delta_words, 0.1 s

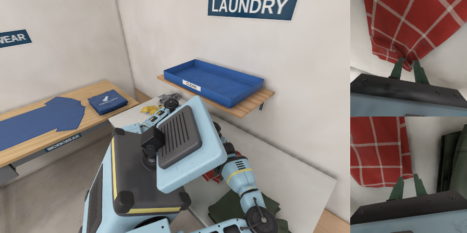R 190 817 550, -3 100 3, 71 4 -70, 27. L 230 804 745, 31 92 24, -78 10 61, 29. Base. Camera 860, -3 59 80, 100 6 0

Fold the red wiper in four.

R right 0 L right 24 down 1 near 8 tipnear 1 cw 2 tipleft 2 B500500500
